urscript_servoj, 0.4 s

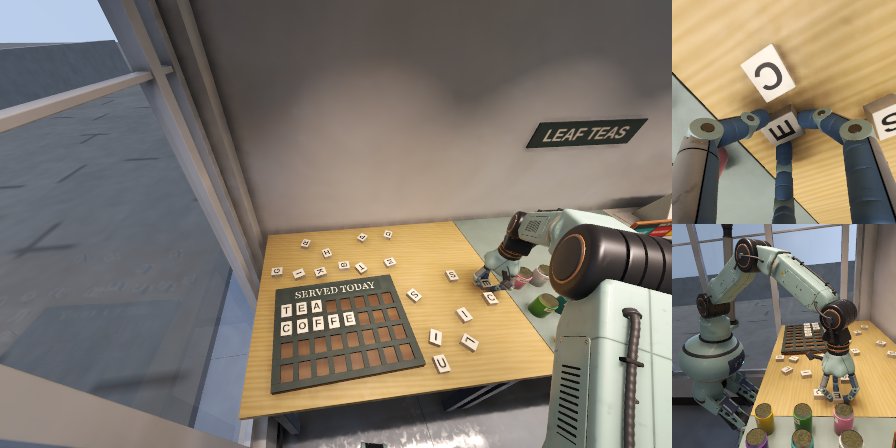R joints 22 45 70 5 54 -67, 553 -232 21, 1 -1 -100, 73 68 0, 32, tips 0 -25 146, 20 12 146, -21 12 146. Torso joints 173. Base. Camera 62 220 671, 74 9 -66, 12 -99 0
servoj([0.3811, 0.7856, 1.2237, 0.0829, 0.9483, -1.1732])
rq_move(197)
set_thumb([0.000, -0.025, 0.146])
set_index([0.020, 0.012, 0.146])
set_middle([-0.021, 0.012, 0.146])
set_torso([0.173])
set_base([0.000, 0.000, 0.0000])

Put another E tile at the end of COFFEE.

servoj([0.3766, 0.7287, 1.2467, 0.0801, 0.9812, -1.1869])
rq_move(226)
set_thumb([0.000, -0.019, 0.143])
set_index([0.012, 0.007, 0.142])
set_middle([-0.013, 0.007, 0.143])
